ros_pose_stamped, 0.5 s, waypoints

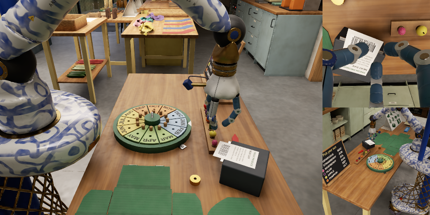R 552 177 155, 1 0 -100, 30 95 0, 25, tips 0 -20 147, 17 10 147, -17 10 146. Base. Camera 565 -410 527, -26 83 -50, 96 29 0
pose: {position: {x: 0.5517, y: 0.1771, z: 0.1555}, orientation: {x: 0.151, y: 0.989, z: 0.002, w: 0.005}}
gripper: {position: 0.0246}
thumb: {thumb_x: 0.0000, thumb_y: -0.0204, thumb_z: 0.1466}
index: {index_x: 0.0174, index_y: 0.0103, index_z: 0.1467}
middle: {middle_x: -0.0175, middle_y: 0.0104, middle_z: 0.1463}
base: {forward: 0.0000, left: 0.0000, turn_left: 0.000}

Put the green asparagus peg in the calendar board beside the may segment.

pose: {position: {x: 0.5276, y: 0.3143, z: 0.1240}, orientation: {x: 0.105, y: 0.995, z: 0.002, w: 0.003}}
gripper: {position: 0.0249}
thumb: {thumb_x: 0.0000, thumb_y: -0.0201, thumb_z: 0.1465}
index: {index_x: 0.0181, index_y: 0.0098, index_z: 0.1467}
middle: {middle_x: -0.0175, middle_y: 0.0105, middle_z: 0.1463}
base: {forward: 0.0001, left: -0.0001, turn_left: 0.000}
